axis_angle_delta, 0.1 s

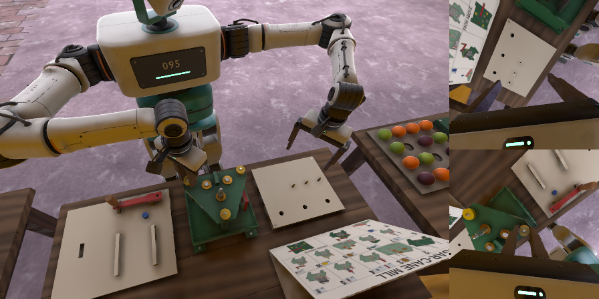R 388 -42 214, 0 0 -100, -81 -59 0, 29. L 426 371 189, 0 0 -100, -85 -53 0, 128. Base. Camera 688 -46 760, -54 22 -81, 35 94 2

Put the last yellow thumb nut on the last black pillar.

right position: 0.0 0.0 -0.5; rotation: 0.88 0.26 -0.40 0.1; gripper: 0.0
base: 0.0 0.0 0.0
